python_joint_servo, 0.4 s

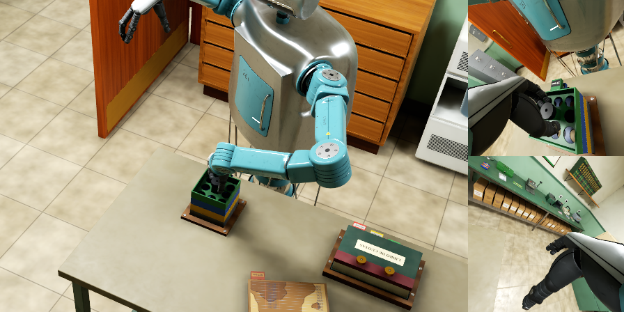R joints 122 14 -61 87 75 -115 66, 470 -51 516, 0 0 -100, 100 0 0, 96, tips 15 -12 123, 21 106 124, 4 106 125. L joints 104 61 -116 118 118 -51 -66, 357 193 126, 0 1 -100, 27 96 1, 43, tips 15 -18 124, 21 -76 125, 4 -76 125. Torso joints 310. Base. Camera 1111 1349 1530, -41 -60 -68, -86 50 9
right.servo_j([2.125, 0.246, -1.060, 1.512, 1.317, -2.003, 1.157])
right.gripper.move(0.096)
right.move_thumb(0.015, -0.012, 0.123)
right.move_index(0.021, 0.106, 0.124)
right.move_middle(0.004, 0.106, 0.125)
left.servo_j([1.810, 1.063, -2.018, 2.057, 2.062, -0.884, -1.147])
left.gripper.move(0.043)
left.move_thumb(0.015, -0.018, 0.124)
left.move_index(0.021, -0.076, 0.125)
left.move_middle(0.004, -0.076, 0.125)
torso.move(0.310)
base.move(0.000, 0.000, 0.000)

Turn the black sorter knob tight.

right.servo_j([2.129, 0.244, -1.060, 1.507, 1.318, -2.004, 1.154])
left.servo_j([1.890, 1.180, -2.124, 2.239, 1.715, -0.639, -0.520])
left.gripper.move(0.012)
left.move_thumb(0.015, -0.030, 0.124)
left.move_index(0.021, -0.063, 0.125)
left.move_middle(0.004, -0.061, 0.125)
torso.move(0.309)
